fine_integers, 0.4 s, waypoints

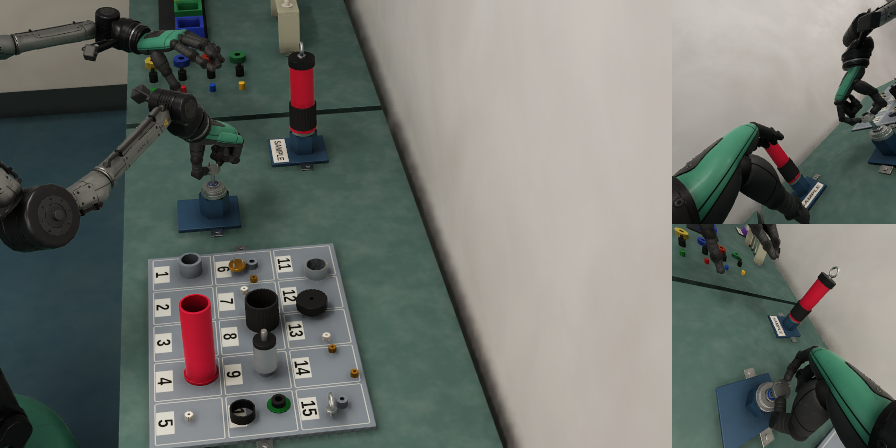R 548 -61 89, -1 6 -100, 93 36 1, 14, tips 18 26 107, 18 66 108, 7 45 62, -10 43 56, -22 42 51. L 619 166 155, 39 -60 -70, -39 59 -71, 96, tips 15 12 123, 21 -106 124, 4 -106 125, -12 -107 122, -28 -104 102. Base. Camera -124 -1665 1184, 41 71 -58, 86 -50 0
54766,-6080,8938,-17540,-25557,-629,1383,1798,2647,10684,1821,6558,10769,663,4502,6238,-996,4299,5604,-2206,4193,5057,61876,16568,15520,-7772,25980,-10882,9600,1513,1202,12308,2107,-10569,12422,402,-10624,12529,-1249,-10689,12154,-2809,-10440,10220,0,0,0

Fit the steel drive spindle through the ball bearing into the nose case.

54659,-6257,7095,-17535,-25523,-451,0,1956,5081,9384,2232,4146,9275,659,4506,6319,-1005,4314,5594,-2174,4195,5044,62009,16550,15417,-7783,25995,-10878,9600,1513,1202,12308,2107,-10569,12422,402,-10623,12529,-1249,-10689,12155,-2810,-10440,10220,4,11,2
